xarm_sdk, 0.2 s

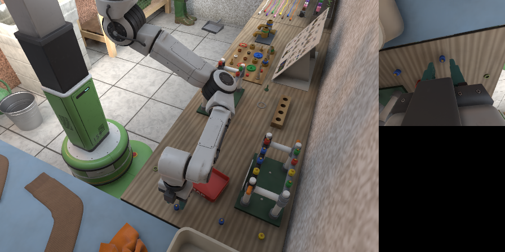R 666 -305 53, 0 0 -100, -100 0 0, 39. Base. Camera 864 -631 837, -29 61 -74, 90 43 1
arm.set_servo_cartesian([665.7, -304.9, 53.4, 179.8, 0.0, -90.1])
arm.set_gripper_position(350)
base.move(0.0, 0.0, 0.0)

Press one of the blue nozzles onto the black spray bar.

arm.set_servo_cartesian([665.2, -305.3, 32.9, 179.8, 0.0, -90.1])
base.move(0.0, -0.1, 0.0)
